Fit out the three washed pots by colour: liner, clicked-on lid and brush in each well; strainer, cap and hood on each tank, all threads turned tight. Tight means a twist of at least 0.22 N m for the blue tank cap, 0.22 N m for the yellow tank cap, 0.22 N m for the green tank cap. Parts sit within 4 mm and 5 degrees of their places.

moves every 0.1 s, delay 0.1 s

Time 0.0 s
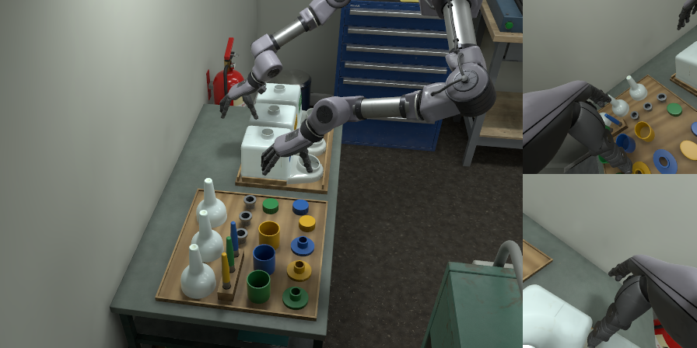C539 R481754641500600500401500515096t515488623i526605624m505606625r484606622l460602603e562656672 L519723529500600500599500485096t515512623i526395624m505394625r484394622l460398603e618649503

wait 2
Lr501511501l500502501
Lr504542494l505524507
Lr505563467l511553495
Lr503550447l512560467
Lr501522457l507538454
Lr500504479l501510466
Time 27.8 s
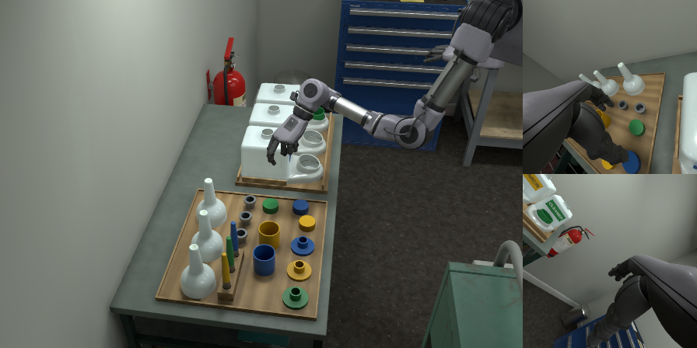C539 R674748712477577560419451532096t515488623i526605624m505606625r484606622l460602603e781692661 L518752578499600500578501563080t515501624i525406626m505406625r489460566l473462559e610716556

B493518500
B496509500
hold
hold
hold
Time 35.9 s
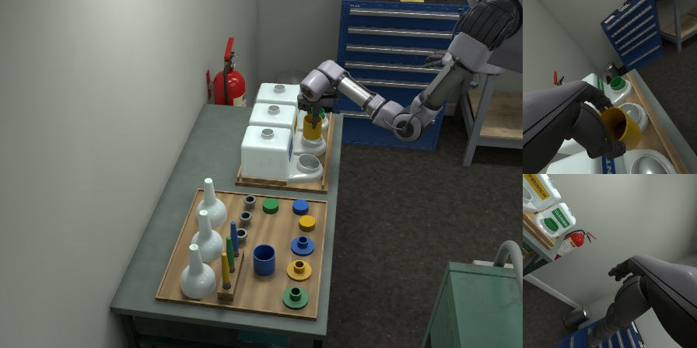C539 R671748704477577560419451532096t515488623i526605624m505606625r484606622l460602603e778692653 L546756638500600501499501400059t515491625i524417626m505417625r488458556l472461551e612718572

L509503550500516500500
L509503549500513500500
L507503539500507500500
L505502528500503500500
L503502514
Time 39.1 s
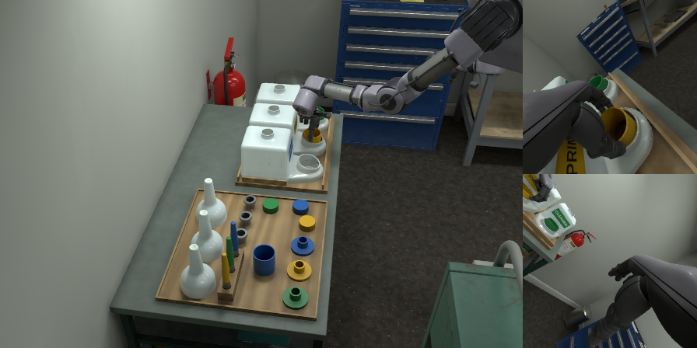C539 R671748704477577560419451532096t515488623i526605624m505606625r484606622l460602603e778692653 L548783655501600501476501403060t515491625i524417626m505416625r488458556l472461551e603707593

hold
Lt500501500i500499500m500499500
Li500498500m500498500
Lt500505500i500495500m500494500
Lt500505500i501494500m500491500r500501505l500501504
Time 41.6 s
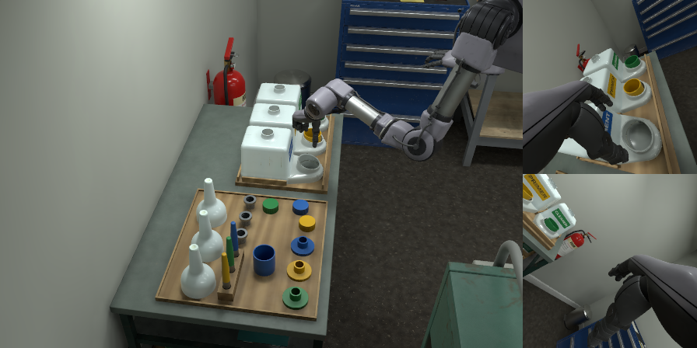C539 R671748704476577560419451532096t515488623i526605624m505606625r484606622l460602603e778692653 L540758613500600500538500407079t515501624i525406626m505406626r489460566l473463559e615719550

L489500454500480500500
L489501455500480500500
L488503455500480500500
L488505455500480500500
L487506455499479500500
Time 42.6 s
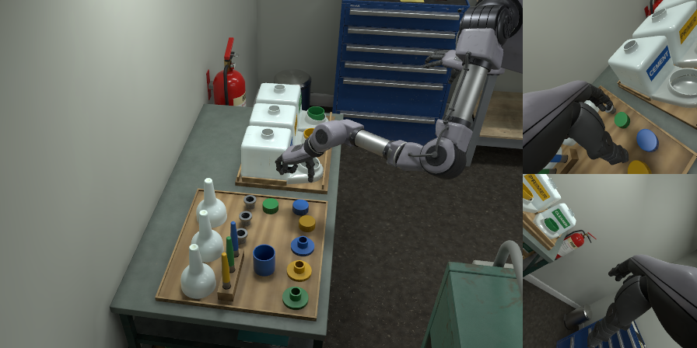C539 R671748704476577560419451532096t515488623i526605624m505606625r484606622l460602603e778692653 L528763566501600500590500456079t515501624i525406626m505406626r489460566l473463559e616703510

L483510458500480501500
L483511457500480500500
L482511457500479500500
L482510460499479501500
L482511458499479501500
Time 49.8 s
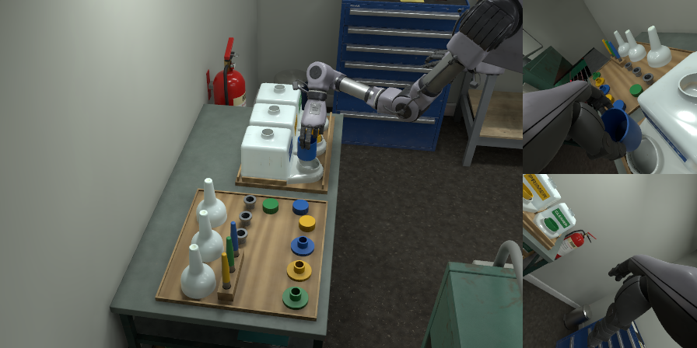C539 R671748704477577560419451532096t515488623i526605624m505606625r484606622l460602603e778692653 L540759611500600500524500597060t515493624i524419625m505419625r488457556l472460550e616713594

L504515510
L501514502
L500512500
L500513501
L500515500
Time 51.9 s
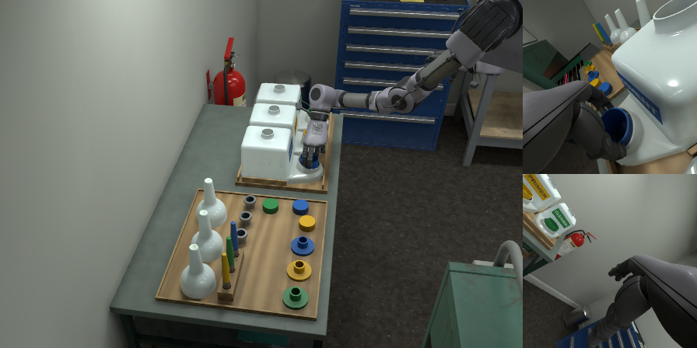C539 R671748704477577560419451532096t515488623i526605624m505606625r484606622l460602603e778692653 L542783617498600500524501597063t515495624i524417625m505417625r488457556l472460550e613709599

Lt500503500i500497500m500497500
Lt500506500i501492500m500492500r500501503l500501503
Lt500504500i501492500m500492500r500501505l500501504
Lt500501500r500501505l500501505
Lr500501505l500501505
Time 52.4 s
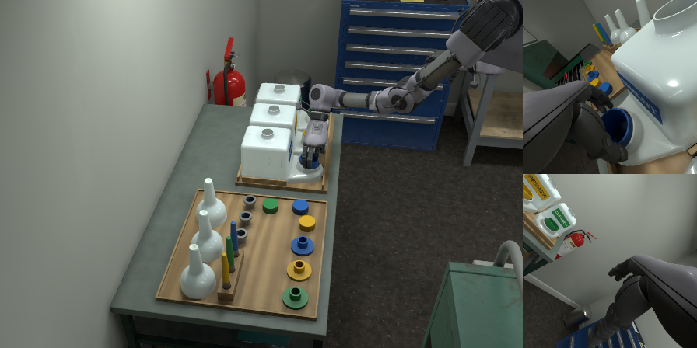C539 R671748704477577560419451532096t515488623i526605624m505606625r484606622l460602603e778692653 L542783617498600500524501597075t515500624i524410625m505410625r488458559l473461553e613709599

Lr500501504l500501504
Lt500499500r500501504l500501503
hold
Ll500500501
L500498500l500500501
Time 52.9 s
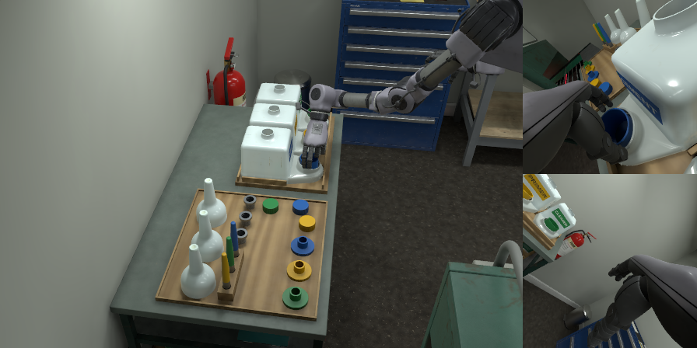C539 R671748704477577560419451532096t515488623i526605624m505606625r484606622l460602603e778692653 L542783617498600500524501597075t515499624i525408625m505408625r489459565l473462559e613709599

L500490500
L499480498
L498474490500501500500
L497474479
L495480463500503500500
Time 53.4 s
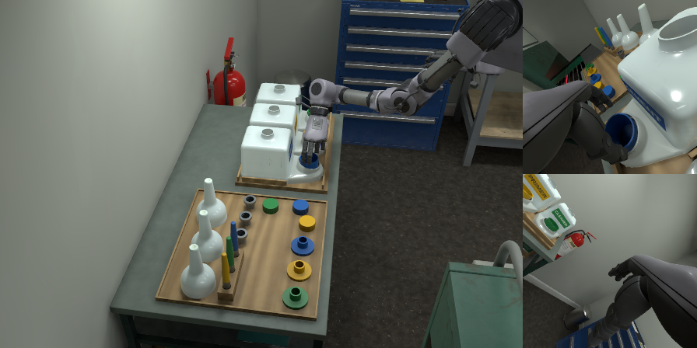C539 R671748704477577560419451532096t515488623i526605624m505606625r484606622l460602603e778692653 L542777615498600500524500597075t515499624i525408625m505408625r489459566l473462559e615711597

L494488452500506499500
L493495443499507499500
L492499443499508500500
L492502442499508500500
L493505443500508500500
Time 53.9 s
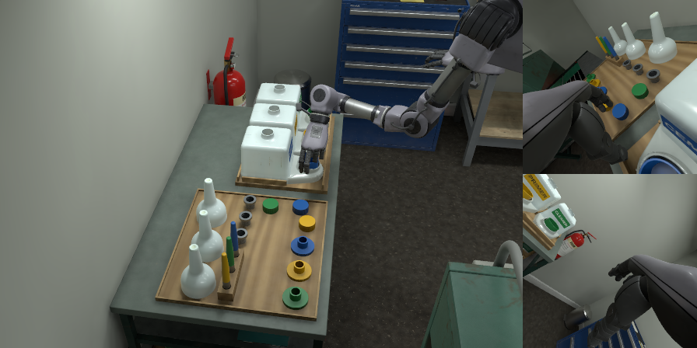C539 R671748704477577560419451532096t515488623i526605624m505606625r484606622l460602603e778692653 L539771591499600500533500594075t515499624i525408625m505408625r489459566l473462559e620719577

L492506443500508500500
L492506444500508500500
L492507444500508500500
L493508443500508500500
L493508442499508500500
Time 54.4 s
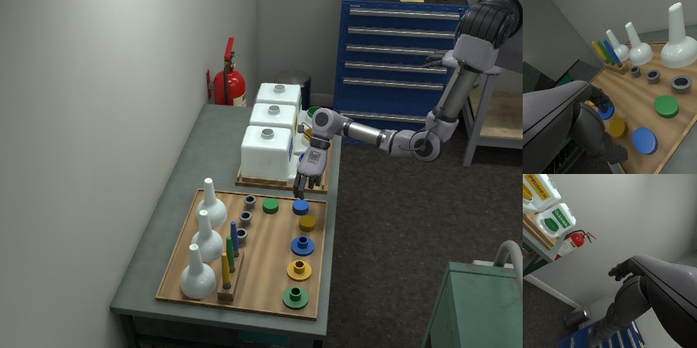C539 R671748704476577559419451532096t515488623i526605624m505606625r484606622l460602603e778692653 L535774562499600500547500588075t515499624i525408625m505408625r489459566l473462559e621720548

L492507443499508500500
L492508443500508500500
L493508444500508500500
L493508444500508500500
L492508443500508500500
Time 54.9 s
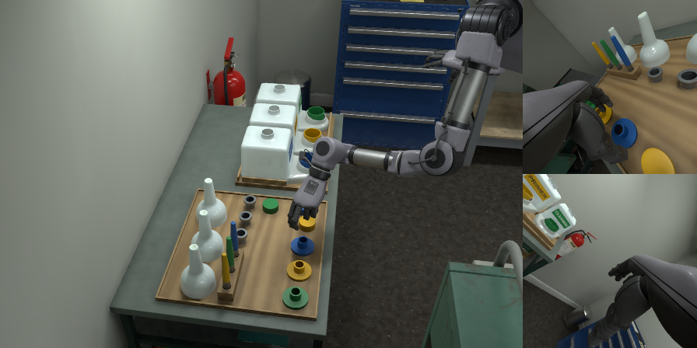C539 R671748704476577559419451532096t515488623i526605624m505606625r484606622l460602603e778692653 L531778533500600500559500581075t515499624i525408625m505408625r489459566l473462559e620711521

L492508443500508500500
L493508444500508500500
L493508444500508500500
L493508443500507500500
L493508445500506500500
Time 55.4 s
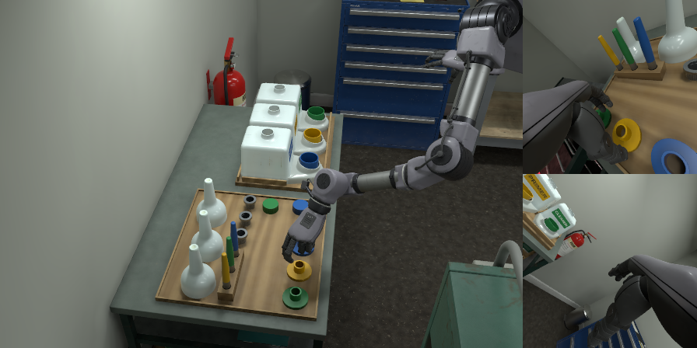C539 R671748704476577560419451532096t515488623i526605624m505606625r484606622l460602603e778692653 L527782504500600500570500571075t515499624i525408625m505408625r489459566l473462559e617698504

L493508449500505501500
L495506460
L497505471
L498502485
L499501495499500500500
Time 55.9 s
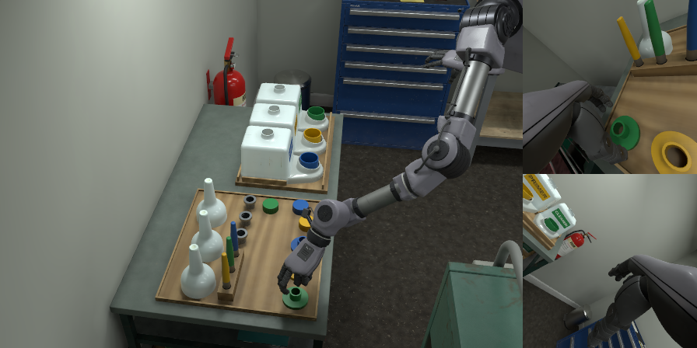C539 R671748704477577560419451532096t515488623i526605624m505606625r484606622l460602603e778692653 L525786481500600501575500566075t515499624i525408625m505408625r489459566l473462559e613694502

hold
hold
L500507500t500497500i500502500m500502500
L500515500t500494500i499506500m500505500
L500522501t500491500i499509500m500509500
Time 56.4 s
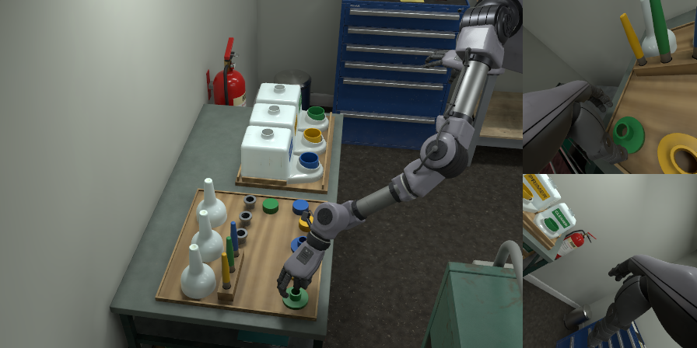C539 R671748704477577560419451532096t515488623i526605624m505606625r484606622l460602603e778692653 L524787479500600500575500566075t515498624i525409625m505409625r489459566l473462559e613695503

L500524501t500489500i499510500m500510500
L500521501t500489500i499511500m500511500
L500516501t500497500i500502500m500501500
L500509500t501493500i500503500m500503500r500500498l500500498
L500503500500500500500t501500500i500502500m500502500r500501500l500501500
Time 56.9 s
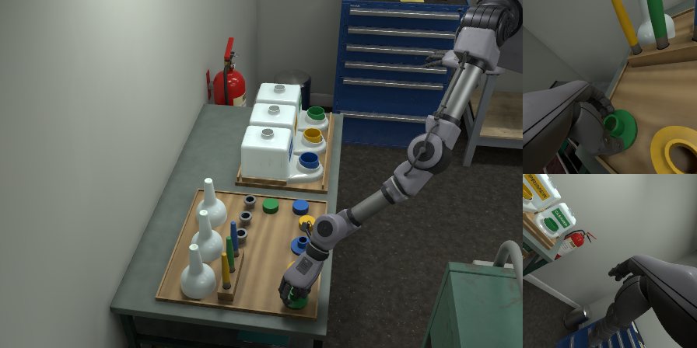C539 R671748704477577560419451532096t515488623i526605624m505606625r484606622l460602603e778692653 L524797479500600500575500566048t515485624i523422625m505422625r489459566l473462559e608703515

Lt500501500i500501500m500501500l500500501
Lt500496500i500503500m500503500r500500501l500500501
Lt500499500i500501500m500501500
Lt500498500i500502500m500502500
Li500501500m500501500
Lt500496500i500505500m500505500
Lm500505500
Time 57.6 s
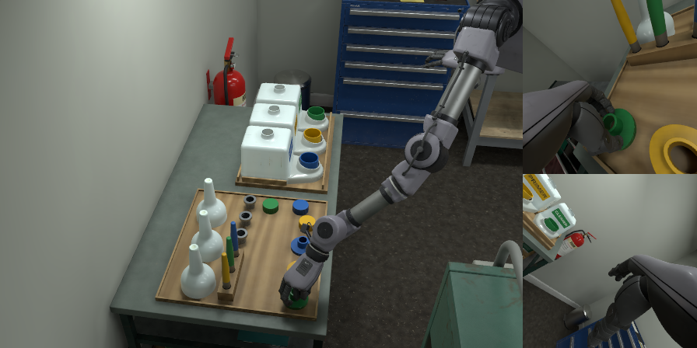C539 R671748704477577560419451532096t515488623i526605624m505606625r484606622l460602603e778692653 L524798479500600500575500566042t515482624i523425625m505424625r489460566l473463560e607704517

Lt500496500i500505500m500505500
Lt500496500i500505500m500505500
Lt500496500i500505500m500505500
Lt500496500i500505500m500505500
Lt500501500i500500499m500505500
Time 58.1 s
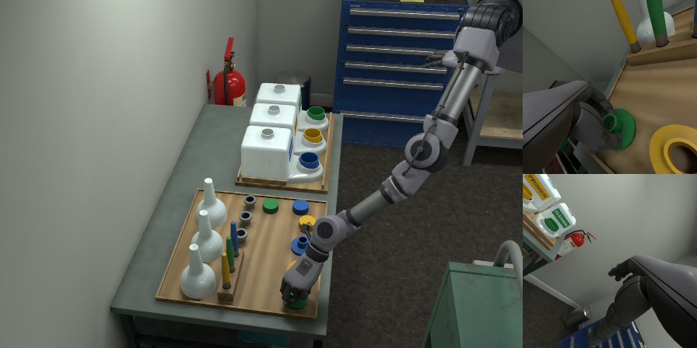C539 R671748704477577560419451532096t515488623i526605624m505606625r484606622l460602603e778692653 L524798479500600500575500566029t515476624i522432626m505432625r489460566l473463560e607704517

Lt500499500i500502500m500501500
Lt500492498i500504499m500502499l500500499
Lt501486497i499507499m500503498r500500497l500500497
Lt501488497i500505498
L500495500t501489498i499506499m500504499r500500497l500500497
L500484500r500500497l500500498
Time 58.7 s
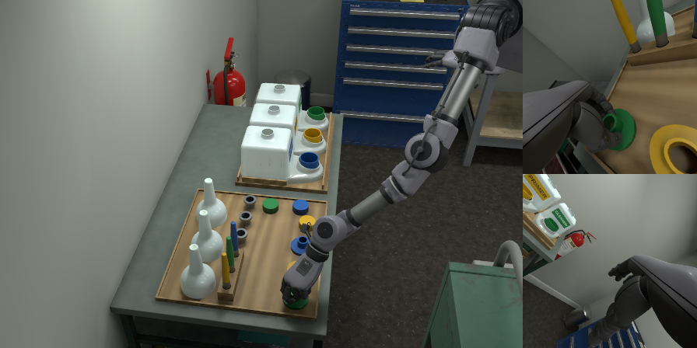C539 R671748704477577560419451532096t515488623i526605624m505606625r484606622l460602603e778692653 L524798479500600500575500566026t515475624i522434625m505435625r489460563l473463557e607703517

L502473506500503500500t501489498i499507498m500505498l500500498
L505465519500507500500i499508498m500506498r500500497l500500498
L509466535500510500500t501487497r500499497l500499498
L511472547501513500500t502485497i499508498m500506498l500499498
L512480552501515499500r500499497l500499498
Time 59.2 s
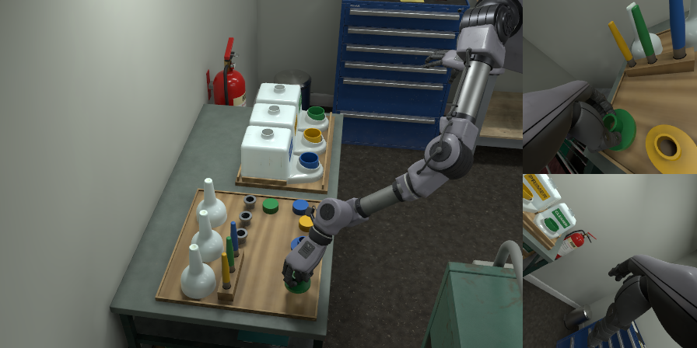C539 R671748704477577560419451532096t515488623i526605624m505606625r484606622l460602603e778692653 L526785487500600499580501560026t515475624i522434625m505435625r489459559l473462554e616693499

L511486555501515499500r500499498l500499498
L510489556501515500500
L510492557501515500500
L510494557500515500500
L510495558500515500500
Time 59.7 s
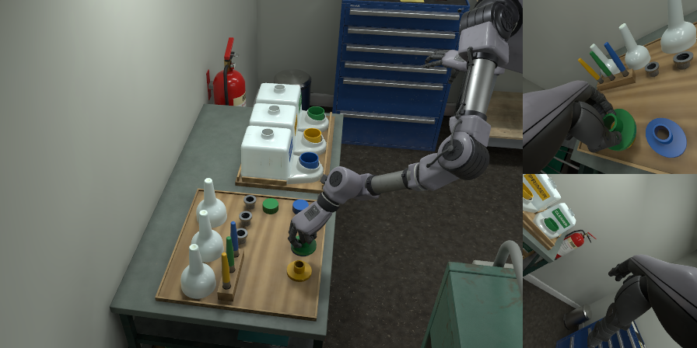C539 R671748704477577560419451532096t515488623i526605624m505606625r484606622l460602603e778692653 L532777514500600500593500537026t515475625i522434626m505435625r488458556l472461551e621690494

L510495557501515500500
L510495556501515499500
L511495556500514499500
L511495555500513500500
L510496547501510500500
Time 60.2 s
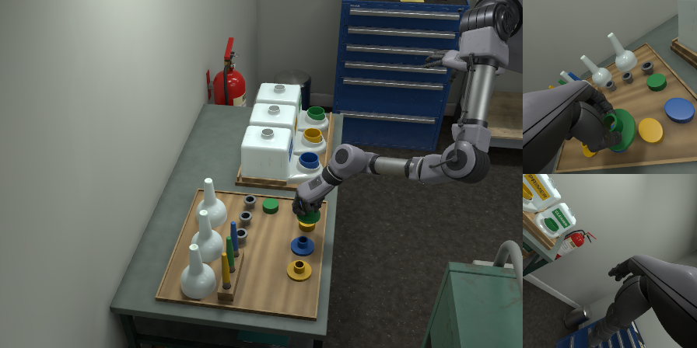C539 R671748704477577560419451532096t515488623i526605624m505606625r484606622l460602603e778692653 L537774543500600499599500512026t515475625i522434626m505435625r488458556l472461551e628702504

L507497535501506500500
L503498521
L501499509
hold
L500500499
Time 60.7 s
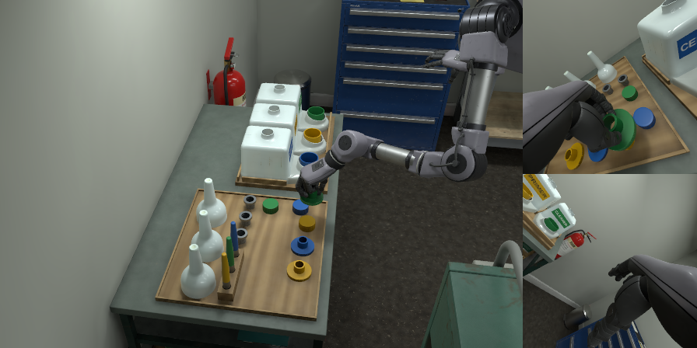C539 R671748704477577560419451532096t515488623i526605624m505606625r484606622l460602603e778692653 L540773560500600500600500502026t515475625i522434626m505435625r488458556l472461551e632711515

hold
hold
B500499499
B499494489
B497485471
B495477454
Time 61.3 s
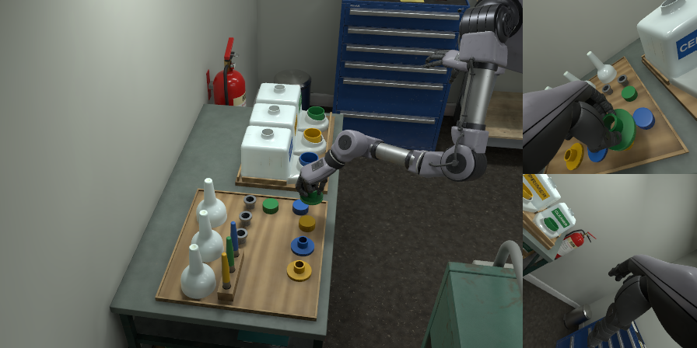C539 R673748705477577560419451532096t515488623i526605624m505606625r484606622l460602603e779692653 L540773561500600500600500501026t515475625i522434626m505435625r488458556l472461551e632710516

B494473446
B495474449
B496480462
B498491483
hold
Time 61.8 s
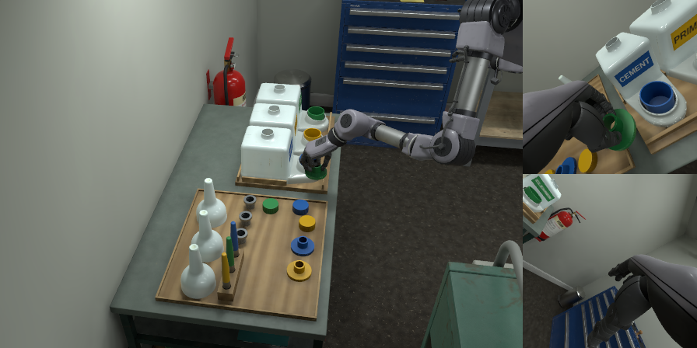C539 R701748713487577563425451545096t515488623i526605624m505606625r484606622l460602603e797692644 L546773593500600500599500485026t515475625i522434626m505435625r488458556l472461551e629711533

hold
hold
hold
hold
hold
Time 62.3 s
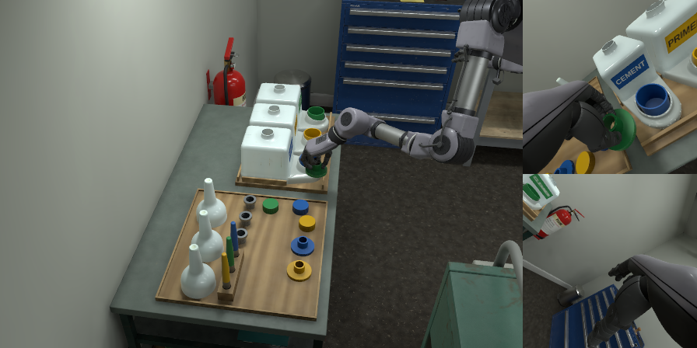C539 R701748713488577563426451545096t515488623i526605624m505606625r484606622l460602603e797692643 L546773593500600500599500484026t515475625i522434626m505435625r488458556l472461551e629710533

L501496510500501500500
L503492522500503500500
L505488538500507500500
L506487547500511500500
L506487555500515500500
L505489556500516500500
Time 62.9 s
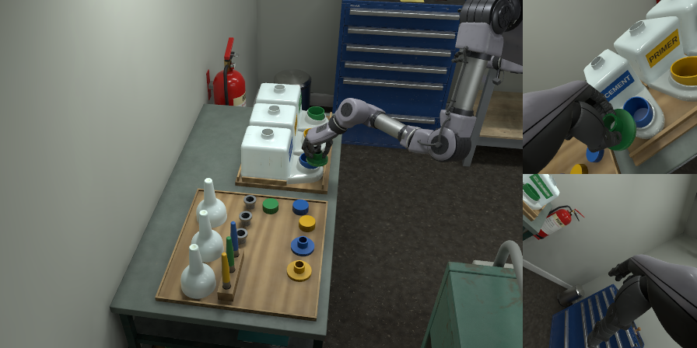C539 R701748713488577563426451546096t515488623i526605624m505606625r484606622l460602603e797692643 L548769607500600500597500475026t515475625i522434626m505435625r488458556l472461551e631716544

L504492558500517500500
L503495560500517500500
L503499560500517500500
L503501558500516500500
L503502558501516500500
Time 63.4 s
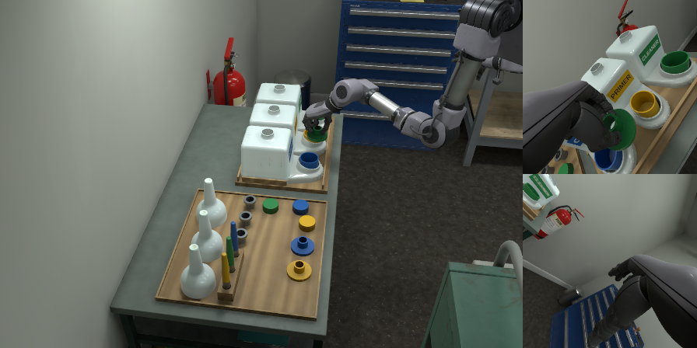C539 R701748713488577563426451545096t515488623i526605624m505606625r484606622l460602603e797692643 L550765637500600500586500448026t515475625i522434626m505435625r488458556l472461551e632723571

L502502558501516500500
L502502556500515500500t500486496i499509497r500499499l500499499
L502502553500513500500
L502501542500509500500
L501501529
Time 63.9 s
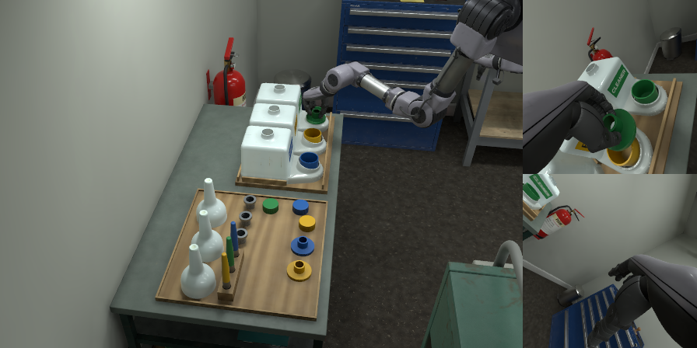C539 R701748713488577563426451545096t515488623i526605624m505606625r484606622l460602603e797692643 L551767666500600500569500427026t514475624i522434625m505435625r488457556l472460551e629720596

L501500516501501500500
hold
Lt503485496
L499500499500500500500
L499500501t503481495i499510497m500507497r500500501l500500501
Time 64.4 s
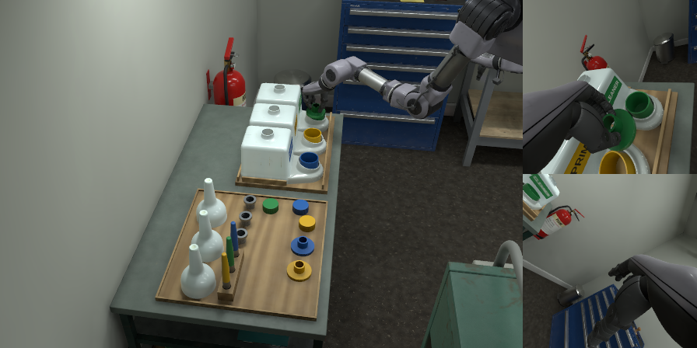C539 R701748713488577563426451546096t515488623i526605624m505606625r484606622l460602603e797692643 L551767674500600500566500425026t514475624i522434625m505435625r488457555l472460550e628717603

L501501508t503469489i499517494m500513494
L503501518t505461483i498521492m500517492
L505503532m500517492
L506506540i498522492m500518492
L506509539
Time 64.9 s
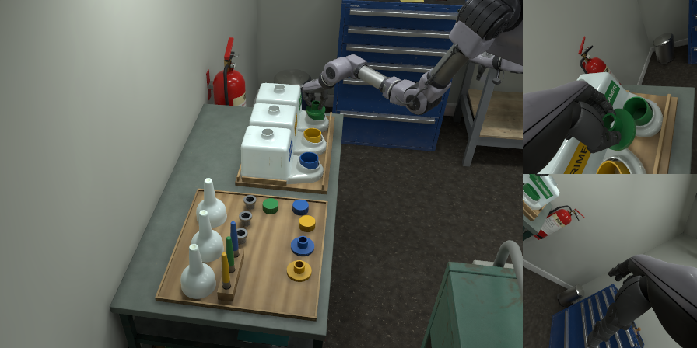C539 R701748713488577563426451545096t515488623i526605624m505606625r484606622l460602603e797692643 L552768681500600500566500425024t515474624i522434625m505435625r488457556l472460551e627715609

L504511531r500500499
L503513518
L501512507
L500512500
L499511500
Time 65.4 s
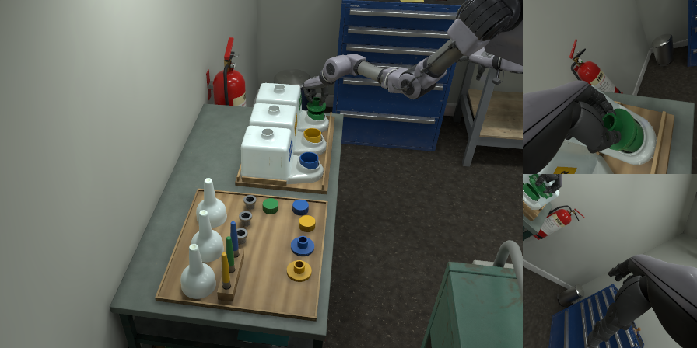C539 R701748713488577563426451545096t515488623i526605624m505606625r484606622l460602603e797692643 L554773694500600500566500425024t515473624i522434625m505435625r488457555l472460551e625709619

L500510500
L500509500
hold
hold
L500500500
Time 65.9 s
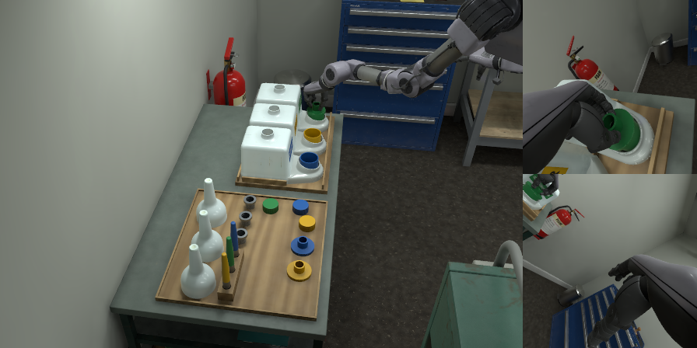C539 R701748713488577563426451546096t515488623i526605624m505606625r484606622l460602603e797692643 L554778694500600500566500425024t515473624i522434625m505435625r488457555l472460551e624708620

hold
hold
L500502500
L500504499
L501507498
L503510497
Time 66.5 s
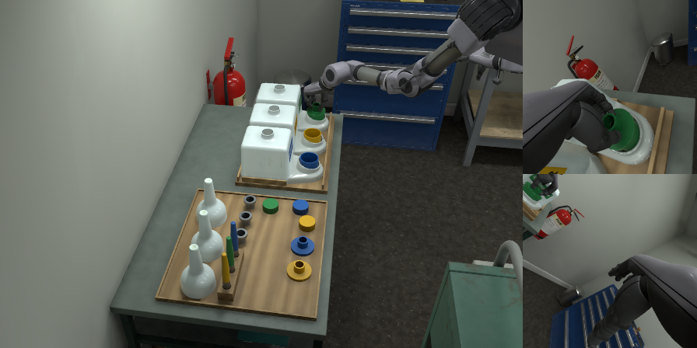C539 R701748713488577563426451545096t515488623i526605624m505606625r484606622l460602603e797692643 L554779694500600500566500425024t515473624i522434625m505435625r488457555l472460551e624708620

L505514495
L506518493
L506517493t505461483i498521493l500500499
hold
L505514494
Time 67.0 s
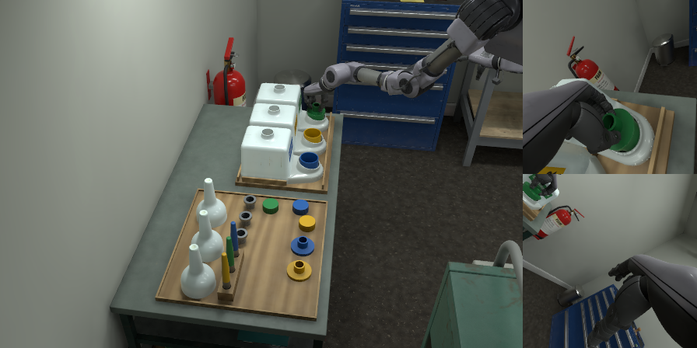C539 R701748713487577563426451545096t515488623i526605624m505606625r484606622l460602603e797692643 L554779694499600501566502425024t515474624i522435625m505436624r488457555l472460551e624709620

L504510496
L503507497
L502503498
L501502499
L500501500
hold
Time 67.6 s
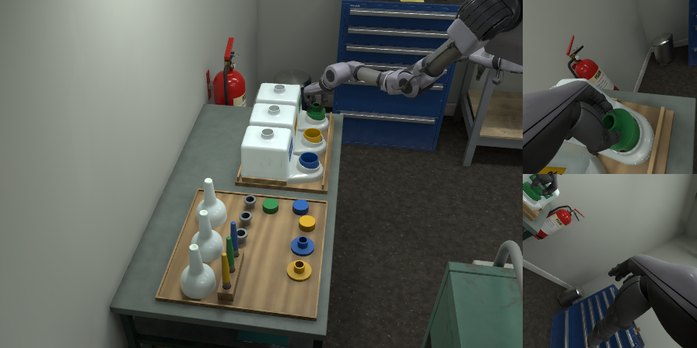C539 R701748713487577563426451545096t515488623i526605624m505606625r484606622l460602603e797692643 L554779694500600501566501425024t515474624i522434625m505435625r488457555l472460550e624708620

hold
hold
Lt502479494i499511497m500510496
Lt500501500i500501500m500501500
Li500499500m500499500
hold
